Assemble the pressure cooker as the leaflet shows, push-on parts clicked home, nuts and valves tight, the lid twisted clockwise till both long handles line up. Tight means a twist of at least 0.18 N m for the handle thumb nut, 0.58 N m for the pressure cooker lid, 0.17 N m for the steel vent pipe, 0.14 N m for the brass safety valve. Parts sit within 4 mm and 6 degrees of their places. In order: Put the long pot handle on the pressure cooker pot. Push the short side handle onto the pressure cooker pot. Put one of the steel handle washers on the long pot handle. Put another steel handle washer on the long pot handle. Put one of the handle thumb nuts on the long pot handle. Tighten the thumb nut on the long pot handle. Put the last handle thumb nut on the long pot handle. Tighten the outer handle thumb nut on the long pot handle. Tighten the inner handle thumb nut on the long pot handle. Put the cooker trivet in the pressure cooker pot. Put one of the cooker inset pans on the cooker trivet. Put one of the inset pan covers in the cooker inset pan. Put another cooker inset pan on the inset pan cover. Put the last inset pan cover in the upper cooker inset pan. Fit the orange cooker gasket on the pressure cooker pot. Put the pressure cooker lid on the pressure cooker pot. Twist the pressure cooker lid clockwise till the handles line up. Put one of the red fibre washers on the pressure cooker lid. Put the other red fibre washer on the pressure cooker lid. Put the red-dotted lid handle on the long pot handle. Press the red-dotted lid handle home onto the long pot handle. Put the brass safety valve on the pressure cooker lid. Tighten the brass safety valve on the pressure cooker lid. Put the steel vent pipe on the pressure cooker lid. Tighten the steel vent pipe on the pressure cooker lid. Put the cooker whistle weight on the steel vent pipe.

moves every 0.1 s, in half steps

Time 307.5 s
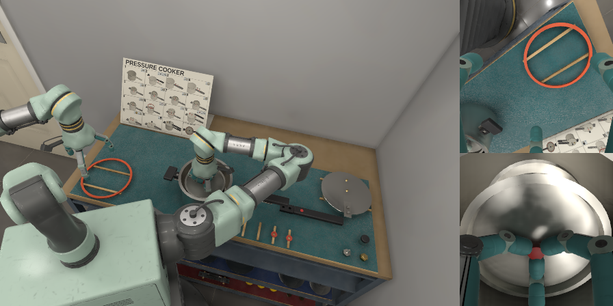C550 R496720395500600499428500431011t500486631i511507632m488507631e562661375 L401688396500600500406500534130t500573647i563464647m437463647e339643366

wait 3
Rt500516488i478485478m522488479
Rt500506496i491494494m509495494
Rt500499500i500500501m500500501
Rt500498500i502501500m498501500
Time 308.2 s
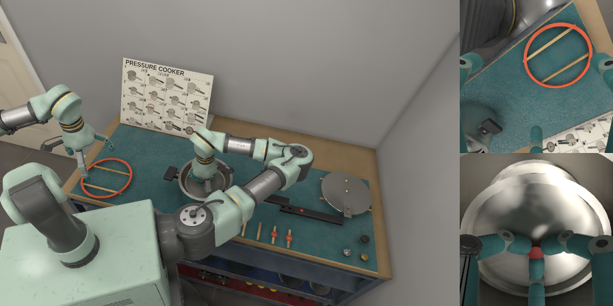C550 R496720395500600499428500431014t500485632i512507633m488508632e562660375 L401688396500600500406500534130t500573647i563464647m437463647e339643366

Rt500497500i503502500m497502500
Rt500496499i503502499m497502499
Rt500493500i507504500m493504500
Ri506503500m495503500
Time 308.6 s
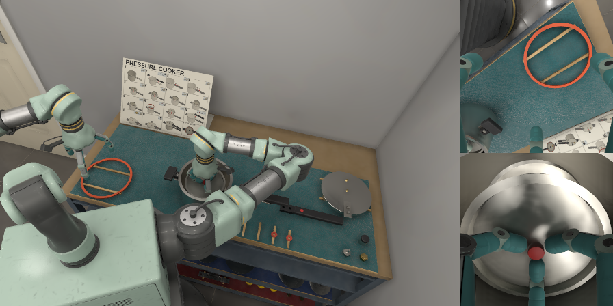C550 R496720395500600499428500431025t500479632i517510632m483510632e562660375 L401688396500600500406500534130t500573647i563464647m437463647e339643366

Rt500497501m496502501
hold
R498496499
R498484499
R498468499
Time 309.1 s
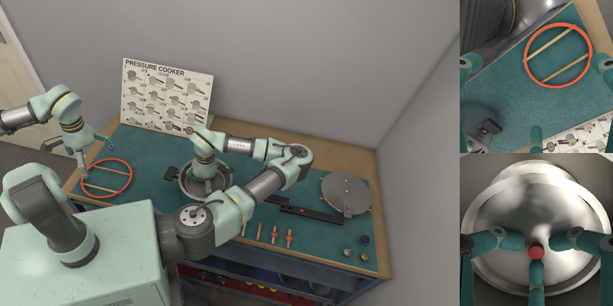C550 R496720395500600499428500431030t500477632i520512632m480512632e562660375 L401688396500600500406500534130t500573647i563464647m437463647e339643366

R499444497502500501500
R501432496
R501434496502500501500
R499450497502500501500
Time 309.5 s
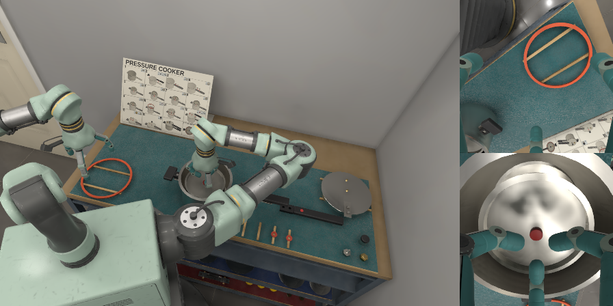C550 R496710395500600500428500431030t500477633i520512632m480512632e563656375 L401688396500600500406500534130t500573647i563464647m437463647e339643366

R499472497
hold
hold
R497496498
hold
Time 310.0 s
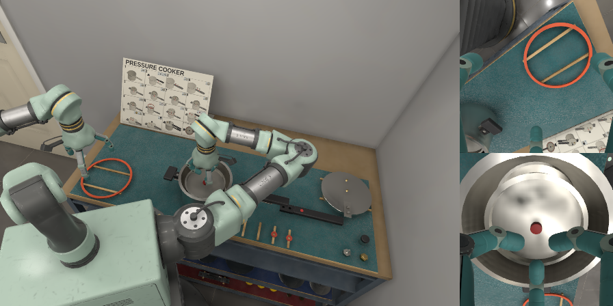C550 R496706395499600500428500431030t500477633i520512632m480512632e563655375 L401688396500600500406500534130t500573647i563464647m437463647e339643366

Rt500499501i500500501
Rt500489506i510505507m490505507
Rt500460511i534520513m465520513
Rt500436504i560535504m440535504
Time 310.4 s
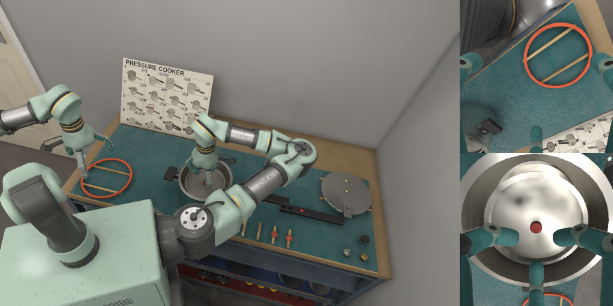C550 R496706395499600500428500431056t500463640i531518640m469518640e563655375 L401688396500600500406500534130t500573647i563464647m437463647e339643366

Rt500432490i564537489m436537489
Rt500454485i545526483m455526483
Rt500476486
Rt500491494m493504494
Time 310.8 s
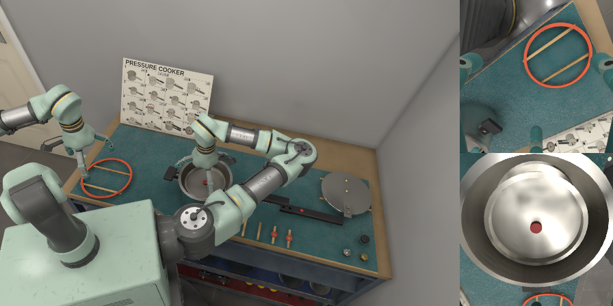C550 R496706395499600500428500431142t500395630i594554630m406554630e563655375 L401688396500600500406500534130t500573647i563464647m437463647e339643366

hold
R498494499t500505504i496497502m504498502 L496498495
R496482499t500512510i488493508m511493508 L485498490
R486468500 L469498481
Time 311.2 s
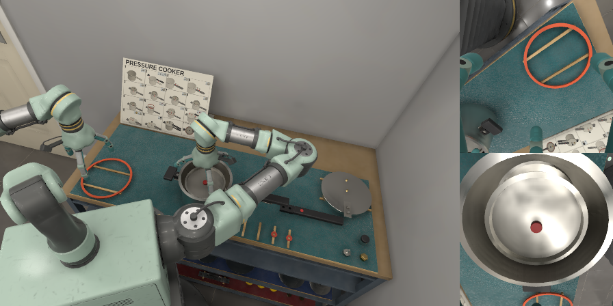C550 R496706395499600500428500431142t500397632i591552633m409553632e563655375 L400688396500600500406500534130t500573647i563464647m437463647e338643365

R453464504t500512509i490494507m510494507 L445498467
R417470511500498500500t500512508i491495507m509495506 L424498455
R382482516t500511507i490494508m511494508 L401498442
R363492520t500510506i490494507m510495507 L389498436
